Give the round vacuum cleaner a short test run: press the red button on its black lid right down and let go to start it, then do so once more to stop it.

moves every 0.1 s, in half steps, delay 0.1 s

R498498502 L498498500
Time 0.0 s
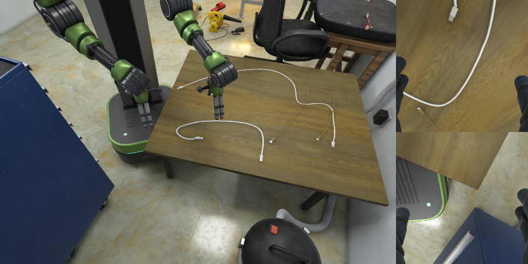C554 R444680411500600500526500403126t500425646i512574647m488574647e384597444 L519685426500600500474500597126t500575645i512426647m488426647e479599477

R498496504 L500500496500506500500
R496490508498502498500 L502502490500514498500
R493482516496504494500 L507504480502526496500
R489474522494506492500 L511508470504538494500
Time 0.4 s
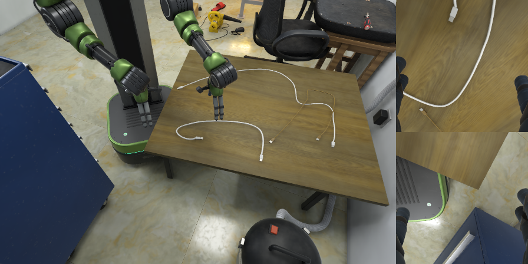C554 R444679412500600500525500403126t500425646i512574647m488574647e384597445 L519685425500600500478500598126t500575645i512426647m488426647e480599476

R487468529494506492500 L513508461504546492500
R485466533496506492500 L512510459504550492500
R485464535496506492500 L512510458504552492500
R483464535496508494500 L512512458504552492500
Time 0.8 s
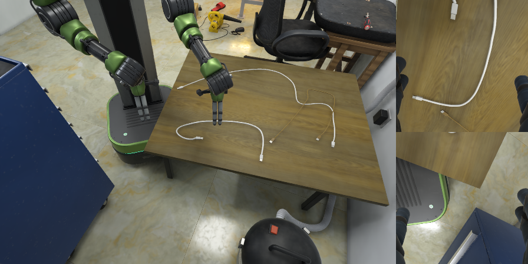C554 R442675416504600496522496403126t500425646i512574647m488574647e377598450 L522686419504600502503498600126t500575645i512426647m488426647e481598472

R483462537496508494500 L512510456504554492500
R481462537498506494500 L512510458504554492500
R481462537498506494500 L514510457504552492500
R479462539 L514512457504552492500
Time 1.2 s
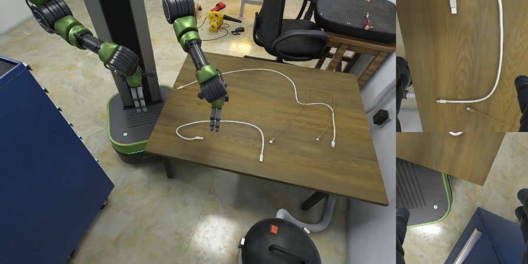C554 R440669421508600494518493402126t500425646i512574647m488574647e370599456 L524688412509600502531495595126t500575645i512426647m488426647e482597466

R479462539498504496500 L514512457502552492500
R478462541500504496500 L514510457502554492500
R478460541500504496500 L512510459504552492500
R478460543500504496500 L512510458504552492500
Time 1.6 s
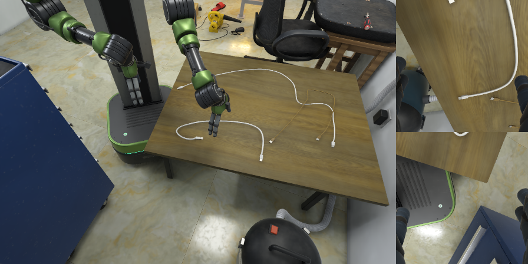C554 R437663427510599493515492402126t500425646i512574647m488574647e363599460 L527691405513599501557492582126t500575645i512426647m488426647e483596462

R476460543500504496500 L512510456504552492500
R476460543 L514512457504552492500
R476460543502502496500 L514512459504554492500
R474460545 L514512457502554492500
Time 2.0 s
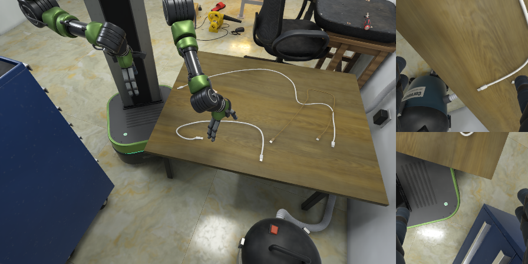C554 R433656434511599493513491401126t500425646i512574647m488574647e356598464 L529693398518598499577487562126t500575645i512426647m488426647e483595458

R474460547 L514510459502552492500
R472460547502500498500 L512510459502552492500
R472460547502500498500 L512510459504552492500
R470460547 L514510457504552492500
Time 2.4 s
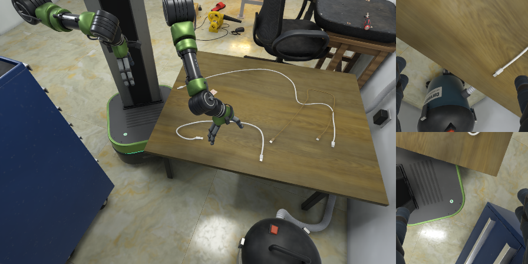C554 R429650441513599494513492401126t500425646i512574647m488574647e349597467 L532695392521598495591483538126t500575645i512426647m488426647e483594456

R470460547502500498500 L514512457504554492500
R468460547504498500500 L514512457504554492500
R472464545504496500500 L513510463502548494500
R475468537 L511508468502540494500
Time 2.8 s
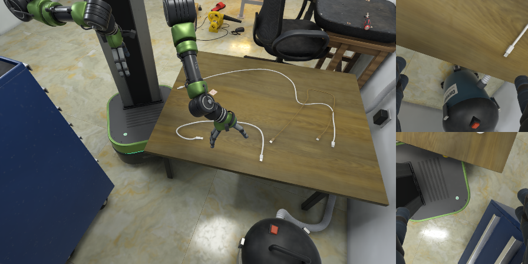C554 R425644448514599495513493401126t500425646i512574647m488574647e342595469 L534697385523597491597478509126t500575645i512426647m488426647e484593453

R483478527 L507506480500528496500
hold
hold
R498498504
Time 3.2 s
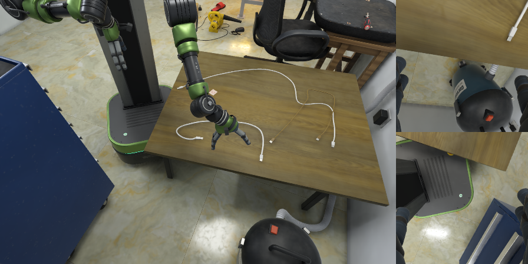C554 R422640452514599496514494401126t500425646i512574647m488574647e338594469 L535698381523597488597476494126t500575645i512426647m488426647e485592451

L500498500500500500500
R498500502
hold
hold
hold
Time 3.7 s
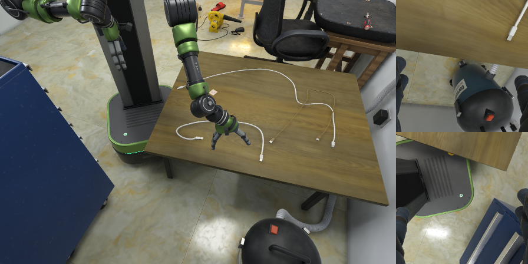C554 R422640452514599496514494401126t500425646i512574647m488574647e337594469 L535698381523597488597476494126t500575645i512426647m488426647e485592451

hold
L500496502
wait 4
R498500504 L498498502
R498504504
R498508502e500508500 Le496514510
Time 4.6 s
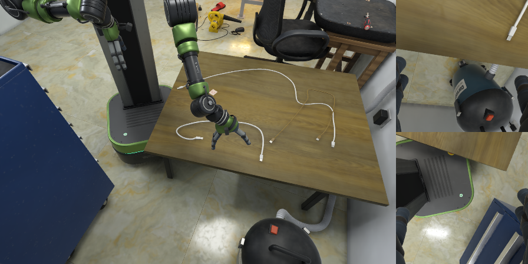C554 R422640452514599496514494401126t500425646i512574647m488574647e337594469 L535697381523597488597476494126t500575645i512426647m488426647e485592452

R500514502e502516500 Le495522516
R500518502e502524500 L500498502e493532524
R500524502e502528500 Le491536526
R500528502e500532502 Le491542528
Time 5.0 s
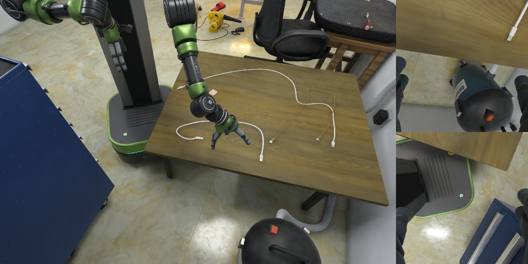C554 R422642453514599496514494401126t500425646i512574647m488574647e337596469 L535697381523597488597476494126t500575645i512426647m488426647e484595454

R500534502e500536502 Le491546530
R500538500e500540502 L500496500e489550530
R500544500e500544502 Le489554530
R500548500e500548502 Le489558530
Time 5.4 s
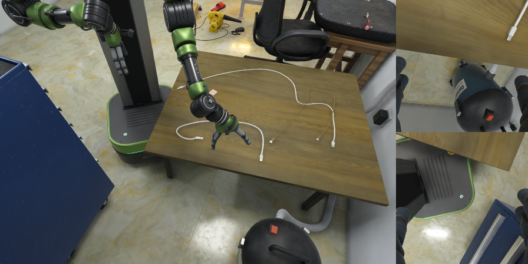C554 R422648453514599496514494401126t500425646i512574647m488574647e337601469 L535697381523597488597476494126t500575645i512426647m488426647e482602458

R498550502e500552502 Le491562528
R498554502e500556500 Le491564528
R498556502e500558500 Le491564526
R500558502e500558500 Le493564524
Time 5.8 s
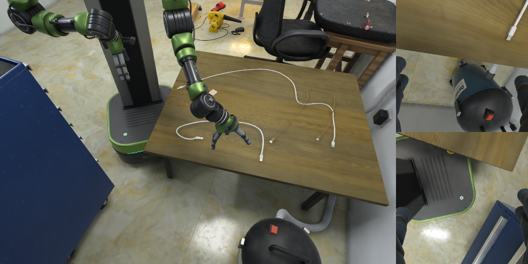C554 R422656453514599496514494401126t500425646i512574647m488574647e337609469 L535697381523597488597476494126t500575645i512426647m488426647e481611463

R500560502e500558500 Le493562520
R500560502e500558502 Le495562518
R500562500e500558502 Le495562516
R500562500e500558502 Le495560514
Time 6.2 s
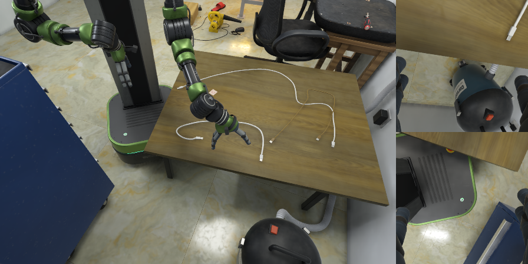C554 R422665453514599496514494401126t500425646i512574647m488574647e337618469 L535697381523597488597476494126t500575645i512426647m488426647e480621467

R500562500e500556502 Le496560512
R500560502e500556502 Le496558510
R500558502e500556502 Le496558508
R498556502e500556502 Le498558508
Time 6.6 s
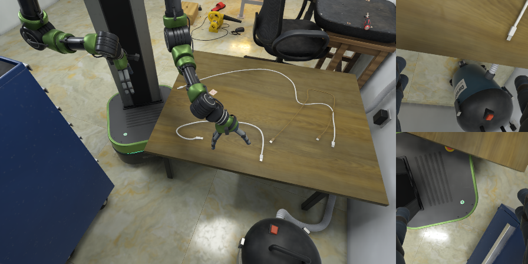C554 R422675453514599496514494401126t500425646i512574647m488574647e337627469 L535697381523597488597476494126t500575645i512426647m488426647e479631469

R498554502e500556502 Le498558506
R498550502e500556502 Le498558504
R500548500e502558500 Le498558502
R500544500e502556500 Le500554502
